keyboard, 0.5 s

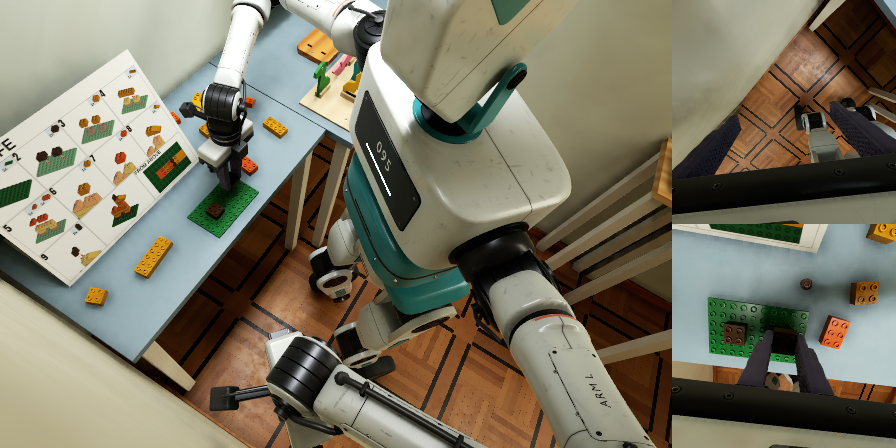R -121 871 574, 0 100 1, 51 0 86, 30. L 38 692 62, 0 100 0, -33 0 94, 128. Base. Camera 927, 14 87 47, 99 -16 0

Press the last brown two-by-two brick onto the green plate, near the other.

R> d2 f13 s10 x10
